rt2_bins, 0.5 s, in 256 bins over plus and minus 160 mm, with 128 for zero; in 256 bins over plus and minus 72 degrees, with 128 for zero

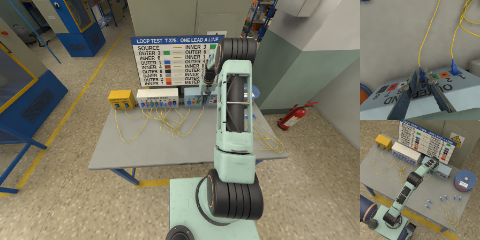R 636 -80 78, 2 0 -100, -2 100 0, 22. Base. Camera -4 132 701, 61 -3 -79, -5 -100 0

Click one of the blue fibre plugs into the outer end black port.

0 81 49 139 128 129 158 205 128 128 128
